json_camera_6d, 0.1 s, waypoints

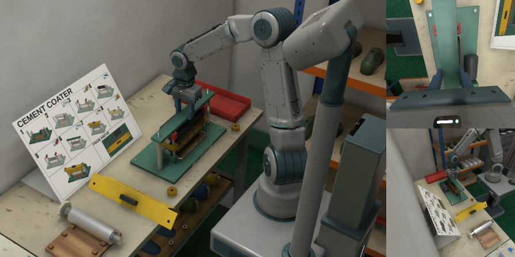R -29 -53 1749, 0 78 62, -84 -34 42, 39. Base. Camera 1208, 1 -78 -62
{"arm": {"position": [-0.029, -0.053, 1.749], "rotation": [-0.543, 0.522, -0.658, -0.840, -0.338, 0.425], "gripper": 0.039}, "base": [0.000, 0.000, 0.000]}

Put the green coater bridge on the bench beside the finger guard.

{"arm": {"position": [-0.029, -0.057, 1.745], "rotation": [-0.551, 0.518, -0.654, -0.835, -0.344, 0.430], "gripper": 0.030}, "base": [0.000, 0.000, 0.001]}
